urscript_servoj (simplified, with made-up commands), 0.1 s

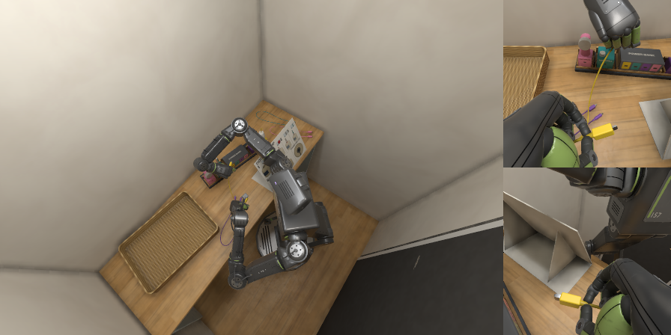R joints 119 50 -118 98 136 -115 -95, 327 -314 238, -18 -40 -90, -87 48 -4, 0, tips 18 37 106, 19 51 107, 7 45 63, -10 42 56, -22 42 51. L joints 70 14 -53 128 77 -94 82, 266 -80 242, -48 -30 -82, -79 55 26, 0, tips 17 -38 105, 19 -52 107, 7 -45 63, -10 -42 56, -22 -42 51. Torso joints 447. Base. Camera 193 317 1449, 0 -45 -89, -99 13 -7
right: servoj([2.0822, 0.8758, -2.0629, 1.7169, 2.3699, -2.0063, -1.6506])
right: rq_move(255)
right: set_thumb([0.018, 0.037, 0.106])
right: set_index([0.019, 0.051, 0.107])
right: set_middle([0.007, 0.045, 0.063])
right: set_ring([-0.010, 0.042, 0.056])
right: set_little([-0.022, 0.042, 0.051])
left: servoj([1.2175, 0.2529, -0.9320, 2.2335, 1.3479, -1.6374, 1.4339])
left: rq_move(255)
left: set_thumb([0.017, -0.038, 0.105])
left: set_index([0.019, -0.052, 0.107])
left: set_middle([0.007, -0.045, 0.063])
left: set_ring([-0.010, -0.042, 0.056])
left: set_little([-0.022, -0.042, 0.051])
set_torso([0.447])
set_base([0.000, 0.000, 0.0000])

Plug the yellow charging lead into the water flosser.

right: servoj([2.0821, 0.8768, -2.0633, 1.7171, 2.3688, -2.0073, -1.6511])
right: set_thumb([0.020, 0.050, 0.098])
right: set_index([0.022, 0.038, 0.099])
right: set_ring([-0.010, 0.042, 0.057])
right: set_little([-0.021, 0.042, 0.051])
left: servoj([1.2179, 0.2511, -0.9327, 2.2331, 1.3467, -1.6371, 1.4354])
left: set_thumb([0.020, -0.051, 0.098])
left: set_index([0.022, -0.039, 0.099])
left: set_ring([-0.011, -0.042, 0.056])
set_base([0.000, 0.000, 0.0005])
